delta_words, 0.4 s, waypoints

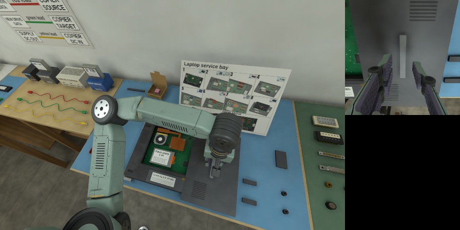R 88 595 174, 0 100 0, 96 0 -28, 34. Base. Camera 1562, -10 83 55, 99 12 0

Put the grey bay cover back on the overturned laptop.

R right 4 down 45 away 10 tipaway 0 close 4
